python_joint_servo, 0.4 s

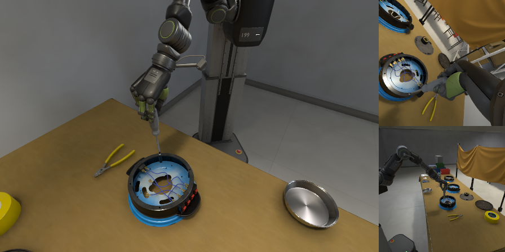R joints 152 24 -24 100 102 18 -106, 488 -451 261, -5 -13 -99, 76 -65 5, 18, tips 18 32 113, 25 65 113, 9 66 114, -12 41 61, -26 46 51. Torso joints 832. Camera 909 -435 579, -73 16 -66, 20 98 2
arm.servo_j([2.653, 0.423, -0.418, 1.753, 1.778, 0.310, -1.858])
arm.gripper.move(0.018)
arm.move_thumb(0.018, 0.032, 0.113)
arm.move_index(0.025, 0.065, 0.113)
arm.move_middle(0.009, 0.066, 0.114)
arm.move_ring(-0.012, 0.041, 0.061)
arm.move_little(-0.026, 0.046, 0.051)
torso.move(0.832)

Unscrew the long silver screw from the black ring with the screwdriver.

arm.servo_j([2.806, 0.631, -0.422, 1.766, 1.756, 0.249, -2.284])
arm.gripper.move(0.003)
arm.move_thumb(0.023, 0.070, 0.092)
arm.move_index(0.023, 0.046, 0.107)
arm.move_middle(0.006, 0.047, 0.106)
arm.move_little(-0.026, 0.046, 0.050)
